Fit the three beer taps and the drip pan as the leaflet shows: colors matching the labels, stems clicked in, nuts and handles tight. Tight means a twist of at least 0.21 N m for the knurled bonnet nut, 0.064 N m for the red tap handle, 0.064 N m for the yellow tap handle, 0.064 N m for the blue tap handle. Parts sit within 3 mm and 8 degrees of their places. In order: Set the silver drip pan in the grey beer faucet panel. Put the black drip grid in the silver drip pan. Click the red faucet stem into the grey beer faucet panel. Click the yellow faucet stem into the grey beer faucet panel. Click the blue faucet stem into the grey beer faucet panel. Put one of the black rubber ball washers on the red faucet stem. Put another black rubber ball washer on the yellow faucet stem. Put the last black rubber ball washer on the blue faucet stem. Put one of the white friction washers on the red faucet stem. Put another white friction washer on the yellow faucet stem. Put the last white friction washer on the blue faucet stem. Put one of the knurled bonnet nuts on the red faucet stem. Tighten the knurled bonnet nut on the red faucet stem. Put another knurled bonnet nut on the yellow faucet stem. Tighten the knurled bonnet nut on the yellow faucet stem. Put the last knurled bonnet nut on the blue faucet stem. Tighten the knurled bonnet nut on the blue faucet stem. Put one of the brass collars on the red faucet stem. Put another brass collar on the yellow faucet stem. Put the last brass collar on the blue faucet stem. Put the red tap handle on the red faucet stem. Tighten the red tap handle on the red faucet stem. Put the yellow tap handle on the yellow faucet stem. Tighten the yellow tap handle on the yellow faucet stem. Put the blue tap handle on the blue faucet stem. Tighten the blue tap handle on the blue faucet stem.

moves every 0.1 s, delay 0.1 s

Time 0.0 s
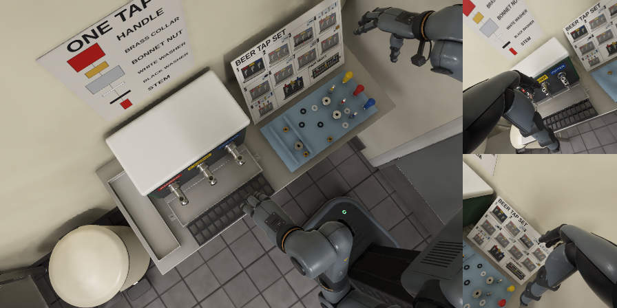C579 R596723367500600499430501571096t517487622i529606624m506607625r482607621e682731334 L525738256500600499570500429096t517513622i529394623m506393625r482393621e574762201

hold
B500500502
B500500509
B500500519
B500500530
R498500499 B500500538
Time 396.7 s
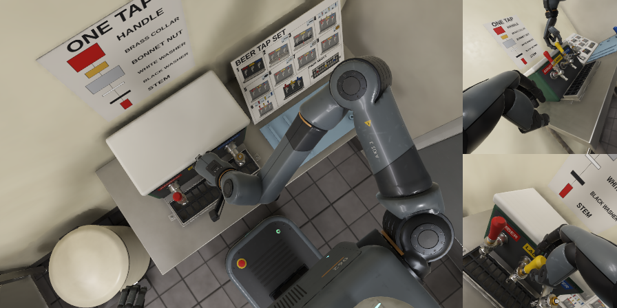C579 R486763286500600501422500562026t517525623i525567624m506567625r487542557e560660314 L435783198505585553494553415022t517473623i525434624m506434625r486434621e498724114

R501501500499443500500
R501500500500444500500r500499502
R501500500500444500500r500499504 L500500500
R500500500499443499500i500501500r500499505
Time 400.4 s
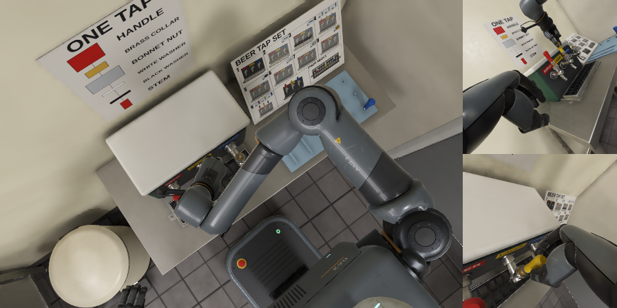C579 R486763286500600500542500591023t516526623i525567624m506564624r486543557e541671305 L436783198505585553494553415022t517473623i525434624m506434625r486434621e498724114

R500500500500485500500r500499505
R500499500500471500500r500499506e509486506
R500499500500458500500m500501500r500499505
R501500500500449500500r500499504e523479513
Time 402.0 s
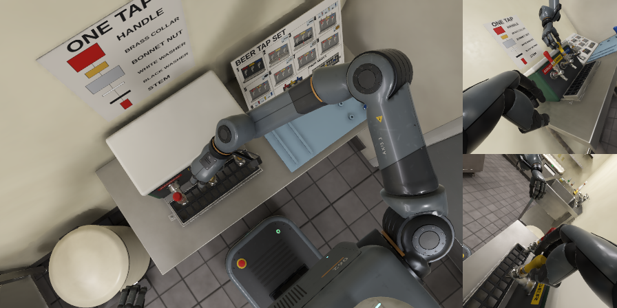C579 R486763285500600501431500427026t517525623i525568624m506568624r487540566e567657316 L435783198504585553494553415022t517473623i525434624m506434625r486434621e498724114

R499500500500445499500t500505500i500496500
R499500500500449499500m500496500
R499499499499460499500t500499500i500496500m500496500
R499499499500477499500t500503499i500499500m500499500e486513494
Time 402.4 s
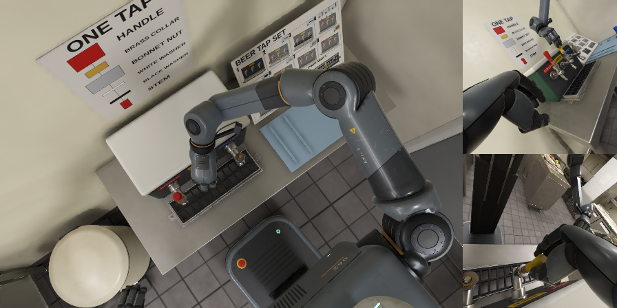C579 R486763286499600500502500400019t517529624i525564624m506564624r487540566e553662311 L435783198504585553494553415022t517473623i525434624m506434625r486434621e498724114

R499499500500502499500t500508498i500498499m500498499r500500498
R500500500500525500500t501514496i500497498m500497498r500500497
R500499500500542501500t500510498i500498499m500498499
R500499499500552501500r500500497
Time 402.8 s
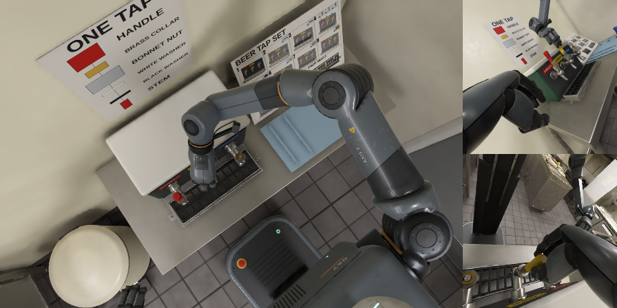C579 R486763286500600501489501401017t517530623i525564624m506563624r487540564e553665312 L435783198505585553494553415022t517473623i525434624m506434625r486434621e498724114

R499499499499555501500t501509498i500496500m500496499r500500497
R499499499499556501500t501510497i500495499m500495498
R498499499500556501500r500500497
R498499499500555501500t501512497i500494498m500494498
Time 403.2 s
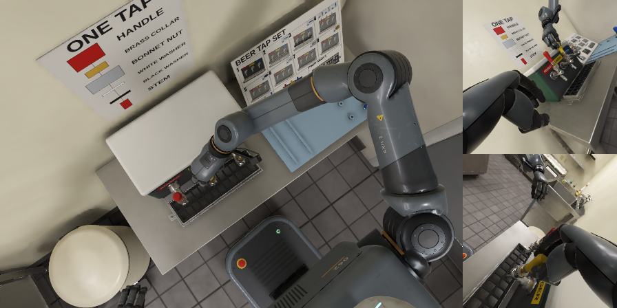C579 R486763286500600500419500441016t517530623i525564624m506563624r487540561e568660317 L436783198505585553494553415022t517473623i525434624m506434625r486434621e498724114

R498499500500555501500r500501497e498488496
R498498500500556501500e494498498
R498498501500556500500e491512501
R499499501501555500500t502514496m500496498r500501499
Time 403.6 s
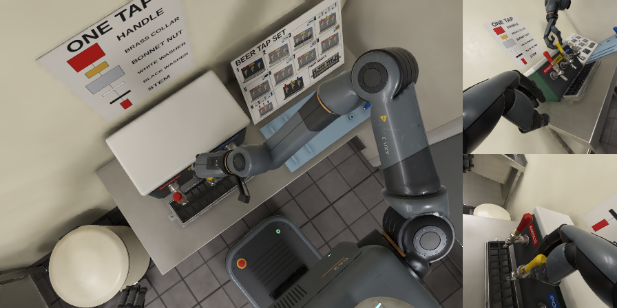C579 R486763285500600499402500521016t516529624i525563624m506562624r487541558e569655316 L436783198504585553494553415022t517473623i525434624m506434625r486434621e498724114

R499499501501555500500e467513491 L500500500
R498499501501556500500
R498499501501556500500e462516485
R499499501501555500500 L500500501
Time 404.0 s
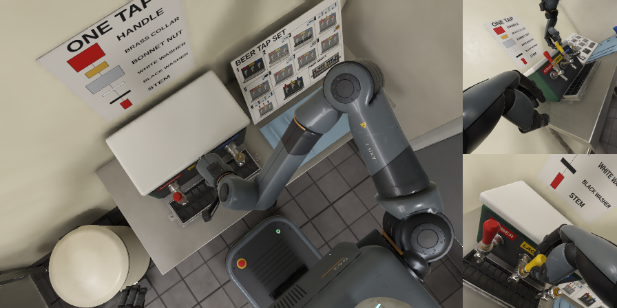C579 R486764285500600499450501586016t517530623i525563624m506562624r487542557e557662313 L435783198504585553494553415022t517473623i525434624m506434625r486434621e498724114

R500499502501556500500e469520484
R500499501501552500500t501508498i500497499m500497499
R500499501501541499500t500502500i500499500m500499500 L501500501
R500499501500523499500t500499500i500501500m500501500
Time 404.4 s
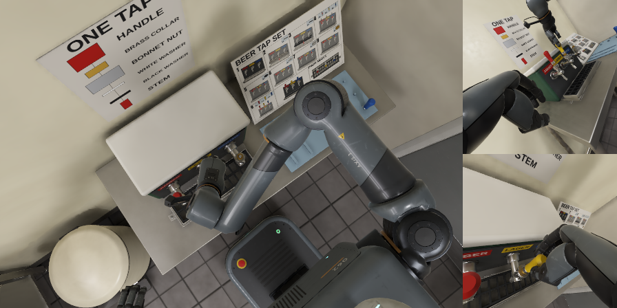C579 R486764285500600500525500597017t517530623i525563624m506562624r487542557e545671308 L435783198505585553494553415022t517473623i525434624m506434625r486434621e498723114

R500499501500498500500t500499500i500502500m500502500
R500499501500475500500t500499500i500503500m500503500e508487505
R500499500500458500500t500499500m500503500
R500500500500448500500t500499499i500501500e524477513
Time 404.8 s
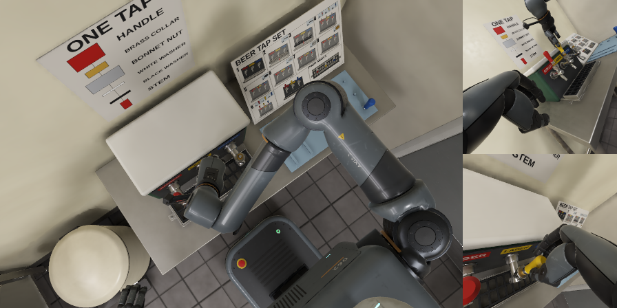C579 R486763286500600500512500599023t517526624i525566624m506565624r487542557e544671307 L436783199505585553494553415022t517473623i525434624m506434625r486434621e498724114

R500500499500444500500 L500499499
R501500499500443500500e534481515
R501500499500443500500
R501500499499444500500t500501500e538487513
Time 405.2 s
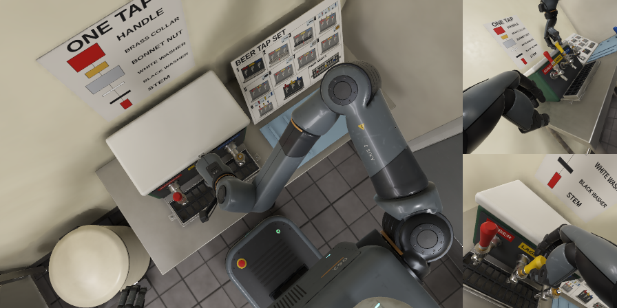C579 R486763286500600501436500577025t517525623i525566624m506566624r487542557e556662313 L435783198505585553494553415022t517473623i525434624m506434625r486434621e498724114

R500500500499444500500
R500500500500443500500m500501500r500499503e527491506
R501501500500443500500
R501500500499444500500r500499503
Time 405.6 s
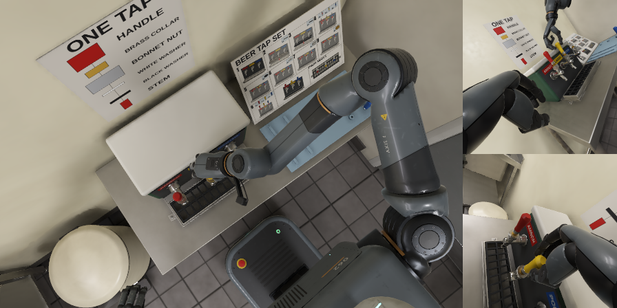C579 R486763285500600501400500503024t517525623i525566624m506567624r487542558e570657317 L436783198505585553494553416022t517473623i525434624m506434625r486434621e498724114

R500500500499444499500
R500501500500444499500i500501500r500500502
R500500500500444499500e474509494
R501500500499444499500t500504500i500497500m500496500r500499506
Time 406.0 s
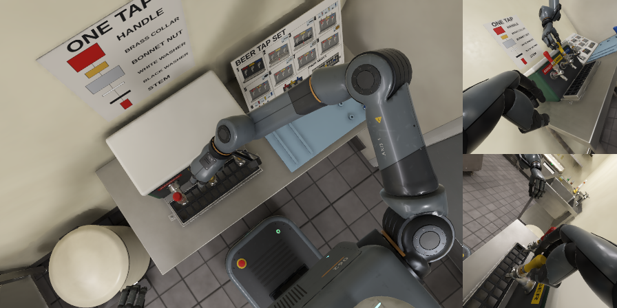C579 R486763285500600501430501428025t517526623i525567624m506567624r487541561e566656315 L436783198504585553494553415022t517473623i525434624m506434625r486434621e498724114

R501500500499443499500e466520490
R500500500500448499500t500504500m500496500
R500500500500459499500t500499500i500497500m500497500
R499500499500476499500t500503500i500499500m500499500
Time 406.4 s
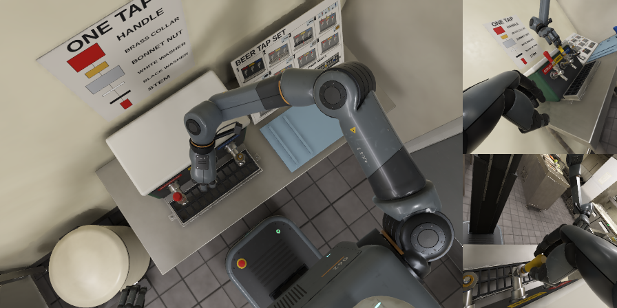C579 R486763286499600500501500400019t517528623i525564624m506563624r487540566e553663312 L435783198504585553494553415022t517473623i525434624m506434625r486434621e498724114

R500500499500501499500t500508498i500498499m500497499r500501498
R501500500500524500500t500514497i500496499m500496498r500500497
R501500500500542500500
R501500500499552500500t501513497i500494499m500495499r500500497
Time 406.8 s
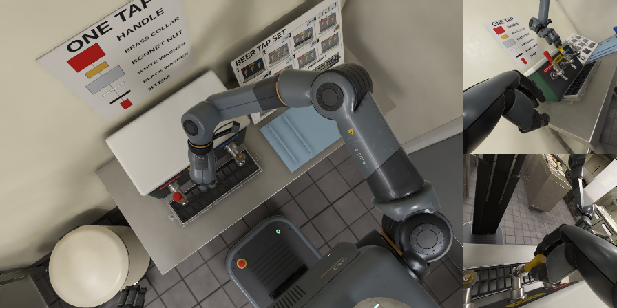C579 R486763286500600501489501401017t517530623i525564624m506562624r487540564e552664311 L435783198505585553494553415022t517473623i525434624m506434625r486434621e498724114

R500499499499555501500m500495498r500500497
R499499499500555501500i499493498r500500497
R499499499500555501500t502512497r500500497
R499499499500556501500
